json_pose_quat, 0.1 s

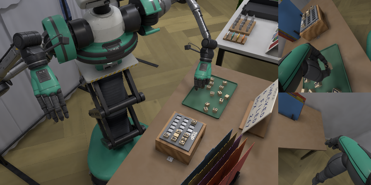R 351 -301 366, 0 0 -100, 100 0 0, 96, tips 15 -12 123, 21 106 124, 4 106 125, -13 107 122, -28 104 102. L 282 362 65, 0 1 -100, -64 77 1, 6, tips 15 -32 124, 16 -61 125, 6 -44 66, -10 -41 58, -21 -40 53. Base. Camera 983 -316 954, -64 31 -70, 48 88 -5
{"right": {"position": [0.351, -0.301, 0.366], "rotation": [0.002, 0.708, 0.706, 0.001], "gripper": 0.096, "thumb": [0.015, -0.012, 0.123], "index": [0.021, 0.106, 0.124], "middle": [0.004, 0.106, 0.125], "ring": [-0.013, 0.107, 0.122], "little": [-0.028, 0.104, 0.102]}, "left": {"position": [0.282, 0.362, 0.065], "rotation": [0.001, -0.343, 0.939, 0.003], "gripper": 0.006, "thumb": [0.015, -0.032, 0.124], "index": [0.016, -0.061, 0.125], "middle": [0.006, -0.044, 0.066], "ring": [-0.010, -0.041, 0.058], "little": [-0.021, -0.040, 0.053]}, "base": [0.000, 0.000, 0.000]}

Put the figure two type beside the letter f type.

{"right": {"position": [0.352, -0.302, 0.366]}, "left": {"position": [0.293, 0.343, 0.118], "rotation": [-0.012, -0.218, 0.976, 0.010], "gripper": 0.000, "thumb": [0.016, -0.045, 0.120], "index": [0.017, -0.049, 0.121], "middle": [0.006, -0.044, 0.063], "ring": [-0.010, -0.041, 0.057], "little": [-0.021, -0.041, 0.051]}}
